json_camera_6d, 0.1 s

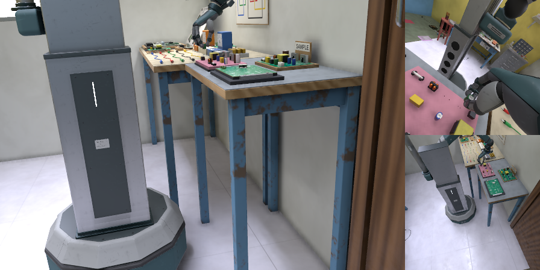R 8 -376 1478, 8 98 19, -97 12 -19, 7, tips 15 36 124, 24 57 125, 6 58 125. Base. Camera 993, -6 -95 -31
{"arm": {"position": [0.008, -0.376, 1.478], "rotation": [0.209, 0.172, -0.963, -0.974, 0.121, -0.189], "gripper": 0.007, "thumb": [0.015, 0.036, 0.124], "index": [0.024, 0.057, 0.125], "middle": [0.006, 0.058, 0.125]}, "base": [0.000, 0.000, 0.000]}

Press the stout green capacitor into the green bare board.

{"arm": {"position": [0.009, -0.376, 1.477], "rotation": [0.208, 0.174, -0.962, -0.975, 0.121, -0.189], "gripper": 0.000, "thumb": [0.016, 0.050, 0.118], "index": [0.022, 0.050, 0.122], "middle": [0.006, 0.051, 0.121]}, "base": [-0.024, 0.000, 0.000]}
